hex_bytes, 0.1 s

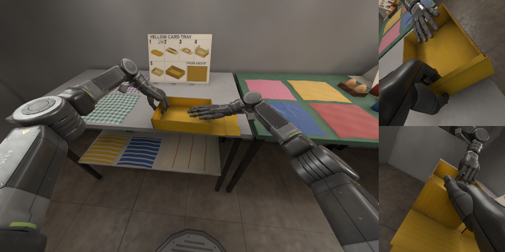R 75 432 427, -48 87 -10, -88 -46 15, 27, tips 51 105 74, 26 140 101, 4 153 102, -18 145 97, -40 123 85. L -156 398 500, 0 100 0, -100 0 6, 4, tips 15 -40 122, 20 -59 124, 4 -61 124, -12 -62 121, -28 -62 109. Base. Head 6 36. Camera 1267, -1 71 70, 100 2 0

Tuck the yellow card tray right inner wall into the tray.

800800800800800800B78800800800800800800800800800800800800800800800800800800800800800FFF800800800800800800800800800800800800800800800800800800800800
